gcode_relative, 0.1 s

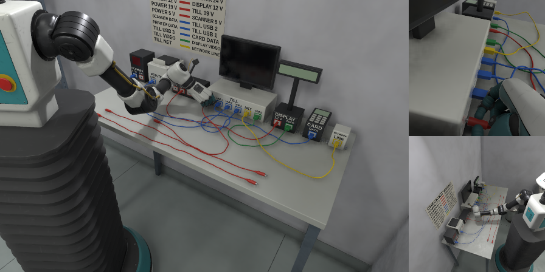R 482 -537 20, 37 -29 -88, -61 -79 0, 0, tips 15 35 106, 19 56 108, 7 45 63, -10 43 56, -22 42 51. Base. Camera -715 -527 695, 81 1 -59, 3 -100 3

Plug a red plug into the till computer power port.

G91 G1 X0.8 Y-0.6 Z0.7 A0.0 B0.0 C0.0 S0.0
